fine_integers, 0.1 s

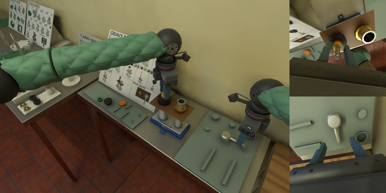R 742 -647 79, 0 0 -100, 86 -50 0, 65. L 838 -346 174, 0 0 -100, -91 -41 0, 35. Base. Camera 310 -368 637, 72 14 -68, 16 -99 -3
74161,-64699,7882,27218,15669,-40,6470,83840,-34645,17427,26381,-17057,-18,3529,0,0,0

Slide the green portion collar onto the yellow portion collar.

74171,-64693,7885,27220,15669,-42,6469,83823,-34561,18423,26383,-17059,-43,3829,0,3,-1
